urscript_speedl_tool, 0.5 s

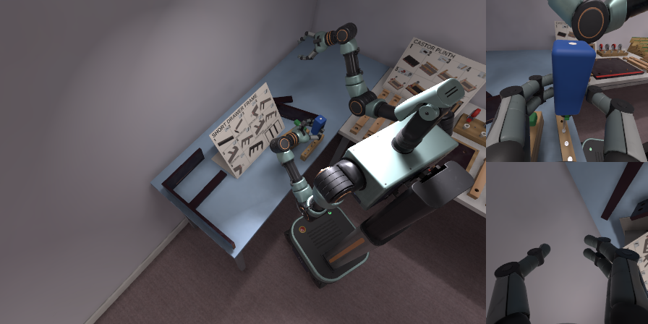R 247 879 1113, -66 62 42, 11 64 -76, 51, tips 0 -34 145, 12 34 147, -12 33 147. L 307 1034 755, 81 22 55, 57 -1 -82, 35, tips 0 28 146, 12 -24 145, -12 -24 145. Base. Camera 1253, -4 87 48, 100 4 0

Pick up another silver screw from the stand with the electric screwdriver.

speedl(in_tool([0.000, 0.000, 0.000, 0.00, 0.00, 0.00]), a=5) # right
rq_move(151) # right
set_thumb([0.000, 0.000, 0.000]) # right
set_index([0.000, 0.000, 0.000]) # right
set_middle([0.000, 0.000, 0.000]) # right
speedl(in_tool([-0.014, -0.001, 0.005, 0.02, -0.01, 0.01]), a=5) # left
rq_move(214) # left
set_thumb([0.000, 0.000, 0.000]) # left
set_index([0.000, 0.000, 0.000]) # left
set_middle([0.000, 0.000, 0.000]) # left
set_base([0.000, 0.000, 0.000])
